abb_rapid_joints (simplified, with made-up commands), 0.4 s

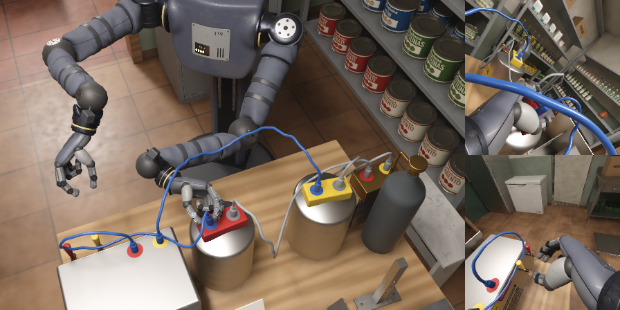R joints 91 30 -73 82 50 -82 114, 723 -137 1138, 42 47 -78, 63 -77 -12, 29, tips 15 25 124, 24 69 125, 6 69 125, -10 40 66, -21 39 59. L joints 58 -6 -47 58 -55 -115 159, 688 167 1080, 83 54 -13, 54 -84 -4, 25, tips 14 -29 124, 23 -68 126, 6 -69 126, -10 -41 61, -22 -40 54. Torso joints 686. Base. Camera 1271 392 2165, -58 -16 -80, -28 96 1
T_ROB_R: MoveAbsJ [91.3,29.9,-72.8,81.5,50.0,-81.6,114.1], v10, fine, tool0;
T_ROB_R: g_MoveTo 28.6;
T_ROB_R: Set_thumb [15.2,25.1,124.2];
T_ROB_R: Set_index [24.1,68.9,125.0];
T_ROB_R: Set_middle [6.1,68.5,124.8];
T_ROB_R: Set_ring [-9.8,40.0,65.9];
T_ROB_R: Set_little [-21.2,38.7,59.3];
T_ROB_L: MoveAbsJ [57.8,-6.2,-46.6,58.3,-55.1,-114.7,159.5], v10, fine, tool0;
T_ROB_L: g_MoveTo 24.7;
T_ROB_L: Set_thumb [14.3,-28.6,123.7];
T_ROB_L: Set_index [23.3,-67.9,125.5];
T_ROB_L: Set_middle [6.2,-68.7,126.1];
T_ROB_L: Set_ring [-10.1,-40.7,61.1];
T_ROB_L: Set_little [-22.1,-40.4,54.3];
Set_torso [686.4];
Set_base [0.0,0.0,0.0];

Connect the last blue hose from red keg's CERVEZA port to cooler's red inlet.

T_ROB_R: MoveAbsJ [91.3,30.0,-72.8,81.6,50.0,-81.6,114.1], v10, fine, tool0;
T_ROB_R: g_MoveTo 28.7;
T_ROB_R: Set_thumb [15.3,24.9,124.0];
T_ROB_R: Set_index [24.1,68.8,125.0];
T_ROB_R: Set_middle [6.1,68.4,124.8];
T_ROB_R: Set_ring [-9.9,40.0,65.8];
T_ROB_R: Set_little [-21.0,38.6,59.3];
T_ROB_L: MoveAbsJ [58.8,-5.2,-40.5,68.0,-47.8,-115.2,140.8], v100, fine, tool0;
T_ROB_L: g_MoveTo 22.8;
T_ROB_L: Set_thumb [15.2,-27.8,124.8];
T_ROB_L: Set_index [23.8,-66.7,124.9];
T_ROB_L: Set_middle [6.7,-64.7,124.1];
T_ROB_L: Set_ring [-10.1,-40.5,64.3];
T_ROB_L: Set_little [-21.5,-39.7,58.6];
